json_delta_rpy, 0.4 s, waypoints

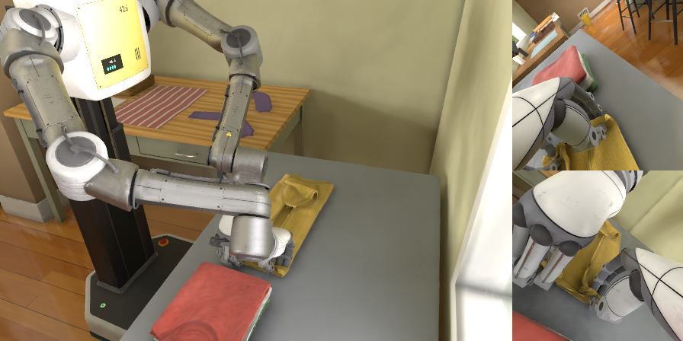R 676 -224 15, 0 9 -100, 0 100 9, 7, tips 18 44 130, 24 66 133, 6 68 133, -11 68 131. L 568 -224 15, 0 5 -100, 0 100 5, 6, tips 18 -44 130, 24 -64 133, 6 -69 134, -11 -67 132. Base. Camera 964 -834 700, -39 76 -53, 90 43 -5

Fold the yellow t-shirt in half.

{"right": {"position": {"x": 0.3, "y": 3.4, "z": -1.3}, "rotation": {"roll": -0.2, "pitch": 0.1, "yaw": 0.0}, "grip": 0.00, "thumb": {"thumb_x": -0.9, "thumb_y": 4.5, "thumb_z": -1.1}, "index": {"index_x": 0.2, "index_y": -5.5, "index_z": -0.6}, "middle": {"middle_x": 0.0, "middle_y": -4.2, "middle_z": -0.2}, "ring": {"ring_x": 0.0, "ring_y": -3.3, "ring_z": 0.0}}, "left": {"position": {"x": -0.3, "y": 4.0, "z": -0.2}, "grip": 0.00, "thumb": {"thumb_x": -1.0, "thumb_y": -5.2, "thumb_z": -0.9}, "index": {"index_x": 0.1, "index_y": 4.2, "index_z": -0.9}, "middle": {"middle_x": 0.0, "middle_y": 4.0, "middle_z": -0.6}, "ring": {"ring_x": 0.0, "ring_y": 2.9, "ring_z": 0.0}}, "base": {"forward": 0.0, "left": -0.1, "turn_left": 0.0}}
